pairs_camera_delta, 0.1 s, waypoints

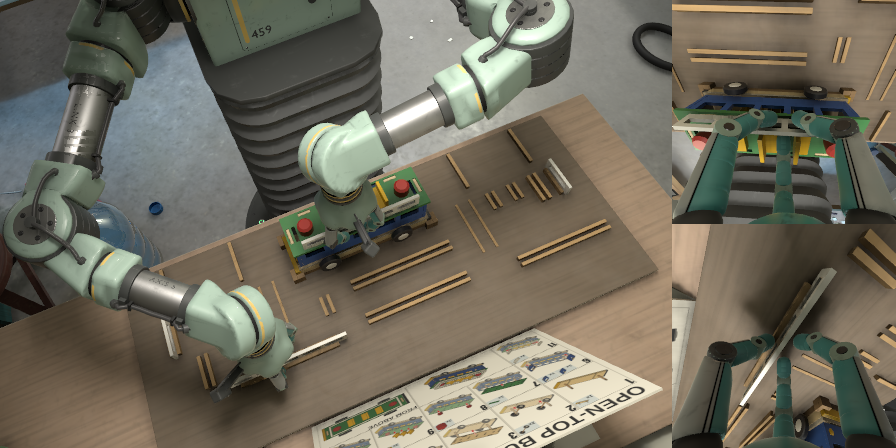R -102 229 867, 9 44 89, -38 -82 44, 26, tips 0 -21 147, 18 11 146, -18 10 147. L 26 4 869, 11 38 92, -58 78 -25, 24, tips 0 19 146, 16 -8 146, -19 -12 147. Base. Camera 914, -9 -44 -89

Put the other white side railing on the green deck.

R: position x=+0 y=+0 z=+0 rotation rx=-0.1 ry=+0.2 rz=+0.5 grip=+1 thumb thumb_x=+0 thumb_y=+0 thumb_z=-1 index index_x=+0 index_y=-1 index_z=+0 middle middle_x=+0 middle_y=+1 middle_z=+0 | L: position x=+0 y=+0 z=-1 grip=+2 thumb thumb_x=+0 thumb_y=+1 thumb_z=+0 index index_x=+2 index_y=-1 index_z=+0 middle middle_x=+1 middle_y=+1 middle_z=+0 | base forward=+0 left=+1 turn_left=+0.0
